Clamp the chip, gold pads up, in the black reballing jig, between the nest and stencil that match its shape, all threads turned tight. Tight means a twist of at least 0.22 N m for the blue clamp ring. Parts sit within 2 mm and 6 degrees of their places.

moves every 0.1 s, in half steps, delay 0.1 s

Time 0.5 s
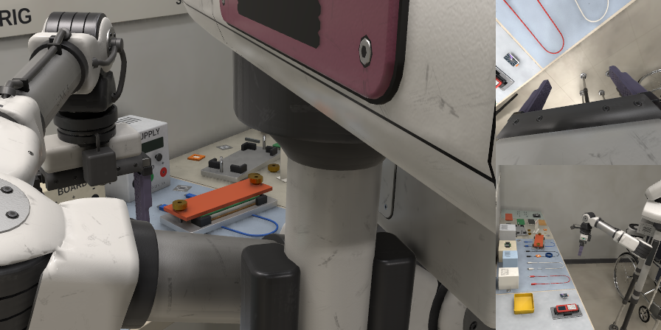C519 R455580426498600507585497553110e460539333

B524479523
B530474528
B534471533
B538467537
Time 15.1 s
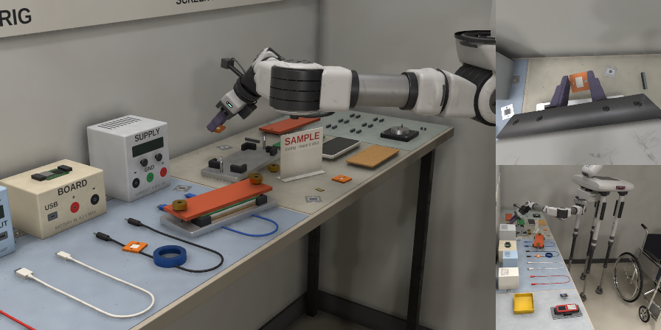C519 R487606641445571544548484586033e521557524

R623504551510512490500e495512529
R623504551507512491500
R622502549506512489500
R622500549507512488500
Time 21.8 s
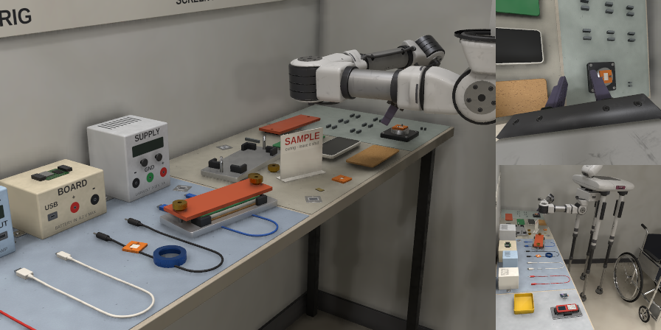C519 R593609662481582555540456580043e529569580

R439504400501474467497e455546364
R434500399480468471500e470518390
R433502395465464477500
R432500392459462480500
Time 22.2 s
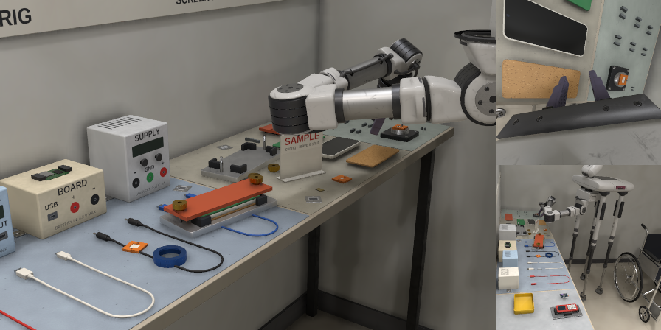C519 R580609642487589544512458590040e522574556

R432500392462462483500e490488423
R432500392465462483500e491462409
R431500394468462485496e494460401
R433500395473462486500e502452389
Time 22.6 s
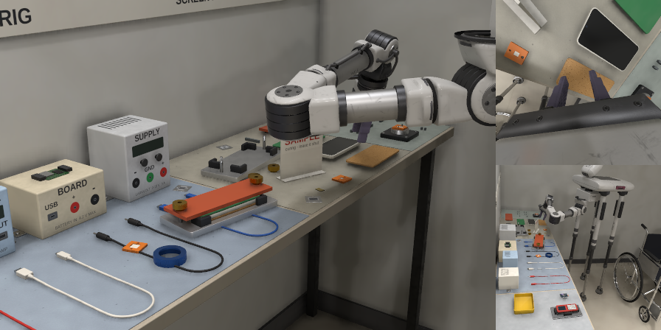C519 R564609617491598516480482596040e520569536

R434502397479464488495e513454388
R434498397485464490500e523466381
R436502398488464493500
R438504402491464493500
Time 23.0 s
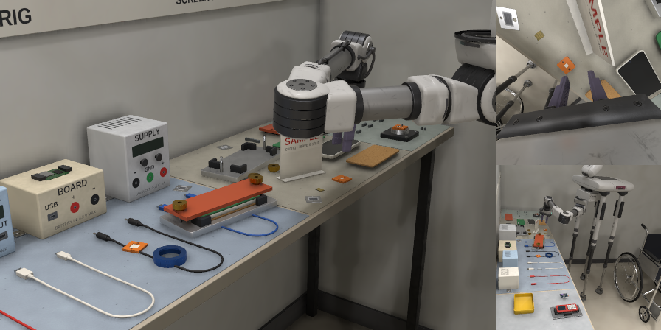C519 R550609596495600504455494589035e524564512

R441514407493466492500
R451532423495472493500
R465550444495482493500
R481554469495490496500
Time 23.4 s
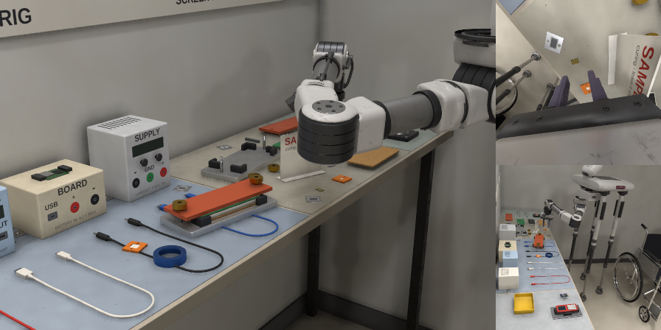C519 R542615583500600501440499580035e533570493

R492548488e509516489
R498536499
R500526500
R500512500
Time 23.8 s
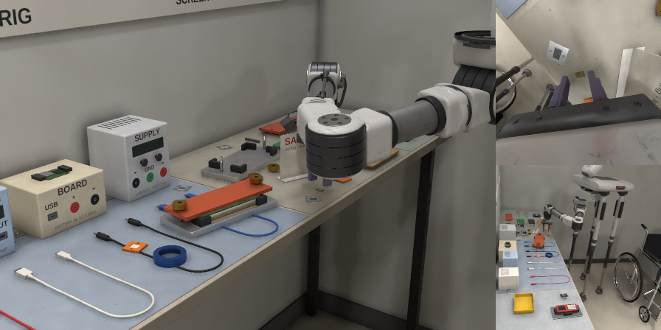C519 R541623582500600500439500579035e534573492

hold
R500500500
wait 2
R501504506
R501506508500500500497
R502506507
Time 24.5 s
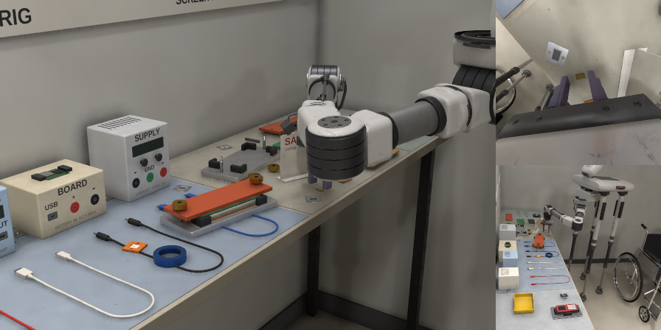C519 R541624582500600500439500579035e534574493

R502506504
R500510503
R499512502502500501497
R500512500
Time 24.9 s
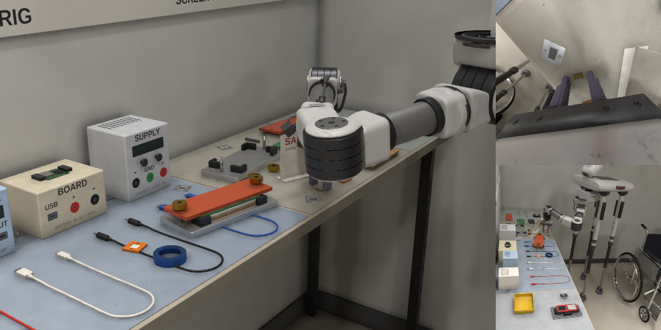C519 R541626583500600500439500579029e534575493

R501510498500500500497
hold
R499506502500500500497
hold
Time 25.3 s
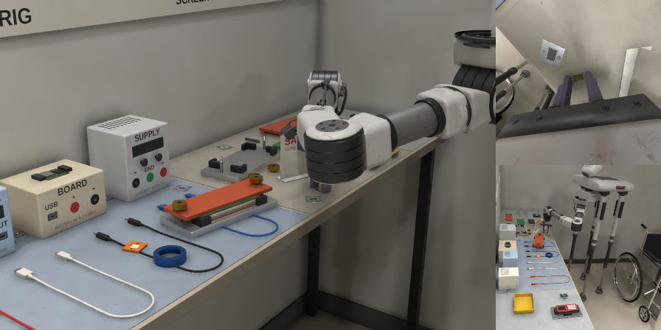C519 R541627583500600500439500579024e534575493

R499506502500500500497
hold
R498506499500498500497
hold
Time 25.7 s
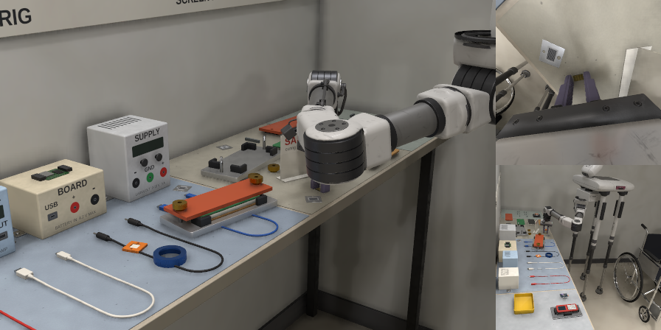C519 R541627583500600500439500579019e534575493

R500506500500500500497
hold
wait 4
R497508500500500500496
R497508500500500500509
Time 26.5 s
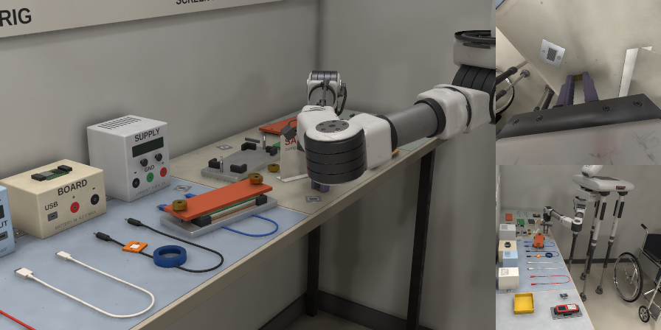C519 R541627583500600500439500579017e534575493

R500502500
R500494500
R500476500
R502454501
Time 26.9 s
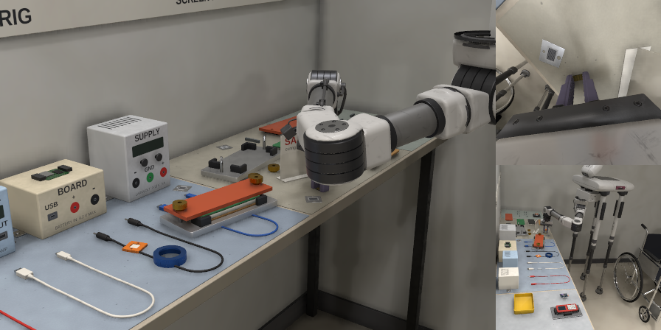C519 R541625583500600500439500579018e534574493

R507434511
R516424525500498500500e477432533
R531436550500496500500
R547454573500494500500
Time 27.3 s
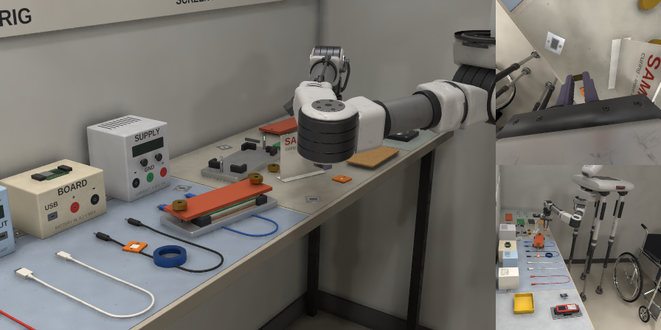C519 R544611588500600500438500578018e529564499

R559478590500494500500e456452610
R562492595500492500500e461456620
R565500598501492498500e470472627
R565500598503492500500
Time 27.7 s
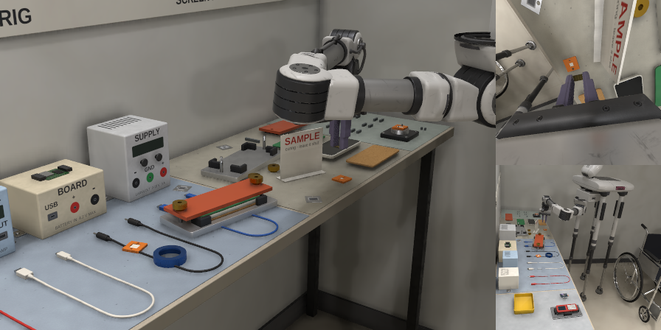C519 R557608607500600500434500575018e521556524

R565502598502492501500
R565500598502494501500
R565500598501494498500e509490627
R562500598501492498500
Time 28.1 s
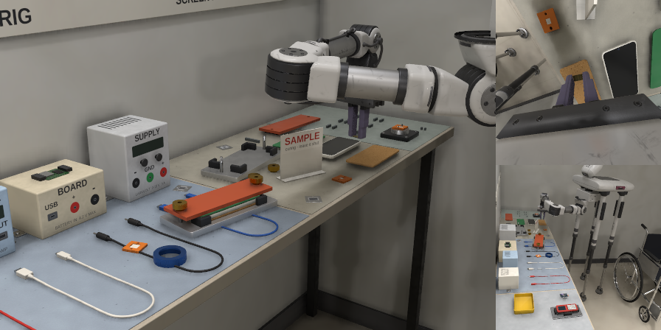C519 R571608627500600500430500572018e521554552

R562500598503492500500
R565500598503494500500
R565500598502494501500e541494612
R564500597500492500500e549490608
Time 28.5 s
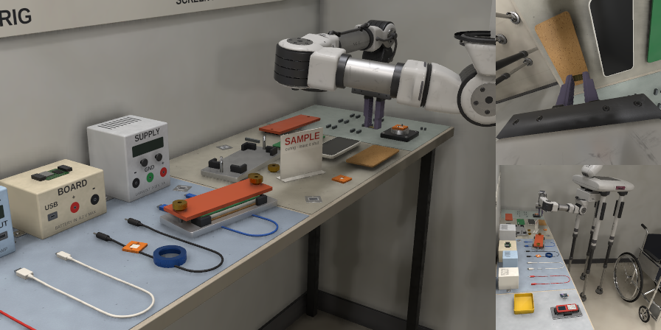C519 R585609647500600500427500568018e528553576

R564498597501492498500e556496603
R565498598503492500500e561498597
R564500597503494500500e566498591
R562502595503494500500e569498583
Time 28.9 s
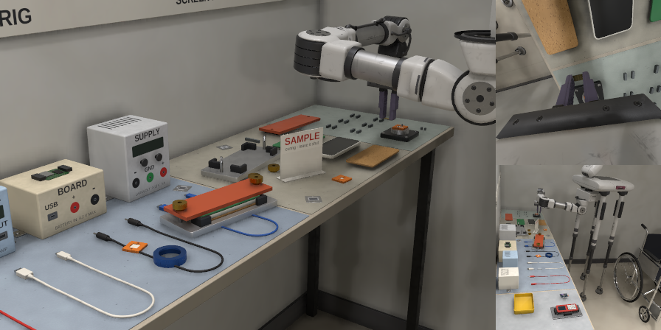C519 R600609669500600499423500563018e540552597

R559508590503494500500
R552518579502494501500
R533532555500496500500
R516538531
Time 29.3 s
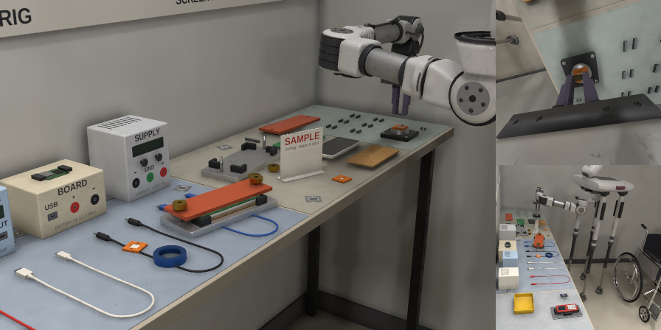C519 R609612682500600499420500561018e554555611

R504534511
R500526503
hold
R497506500500498500500
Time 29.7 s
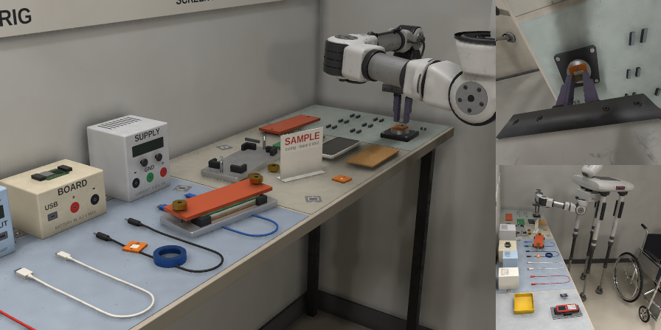C519 R610618684500600500420500560018e555558612

hold
hold
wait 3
R500504500
R500508500500502500500
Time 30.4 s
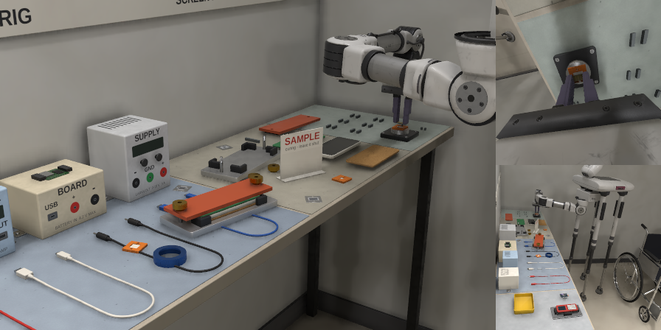C519 R610618684500600500420500560018e555558612

R500510500
R498510499e498498499
R498508499
R500506500
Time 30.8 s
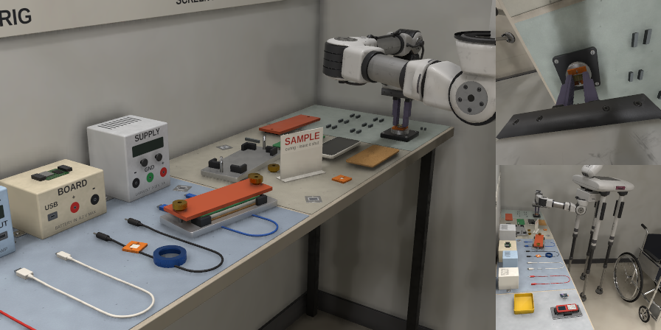C519 R610620684500600500420500561018e555558611

hold
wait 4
R499498502
R499496502
hold
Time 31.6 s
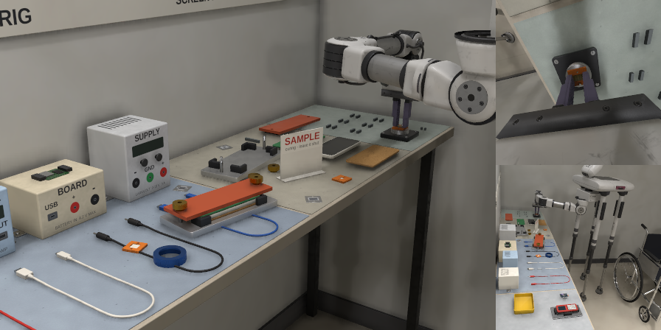C519 R610620684500600500420500561018e555559611

R502500501
R502502501
R500504500
hold
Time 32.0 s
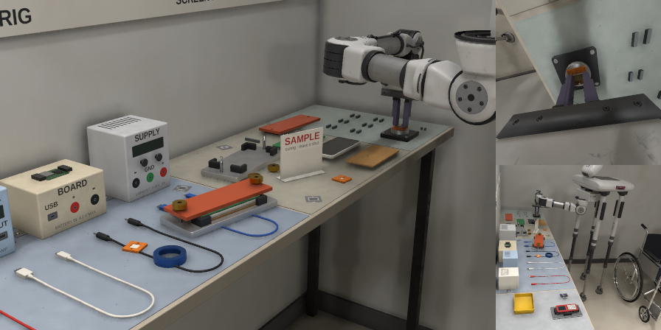C519 R610620684500600500420500561018e555559612

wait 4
R500500500500500500512
hold
hold
hold
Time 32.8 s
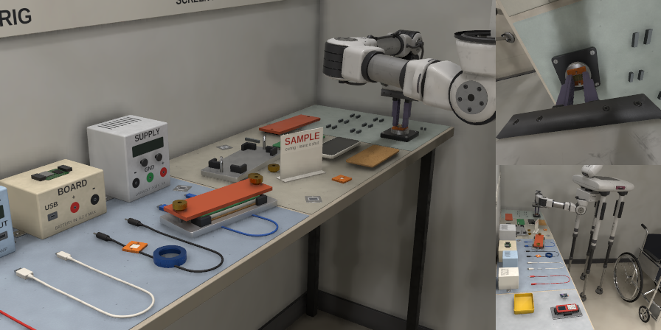C519 R610620684500600500420500561027e555559612

hold
hold
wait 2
R500480500
R498460496503498500500
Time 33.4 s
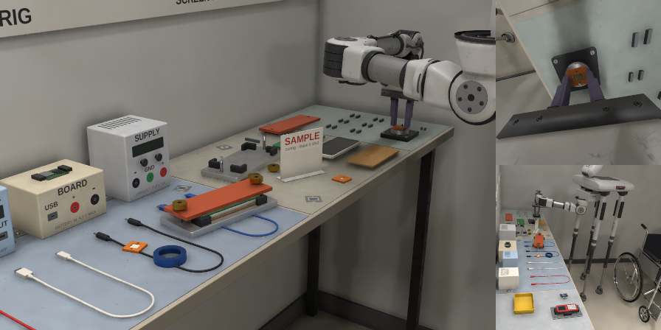C519 R610618684500600500420500560030e555558611

R486444476513496500500
R470446454524492501503e436464439
R457462432539490503500e408468401
R449482419549488503504
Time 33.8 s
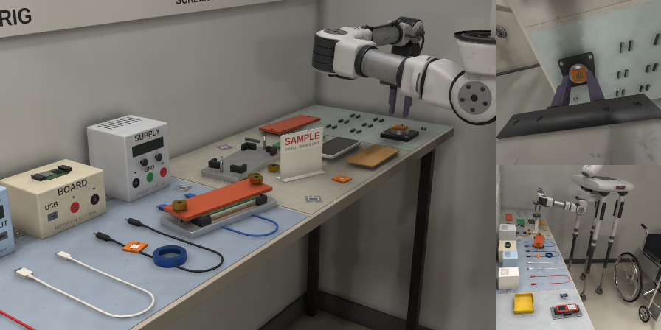C519 R604609676499599517417490555030e543552600

R446496414555488505500
R447500412555488505500
R447502406539486505500e438506369
R442502400518484504504e457500381
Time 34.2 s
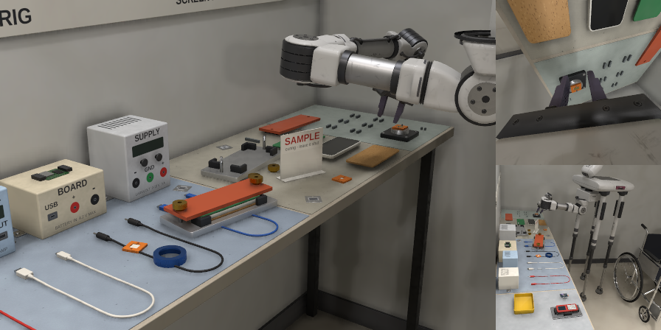C519 R591608655491585552413469537038e526553572

R437502396488482498500e473488399
R433502391467482494500e483482409
R430502388458482492500e490478413
R430500388457482489504e494480408
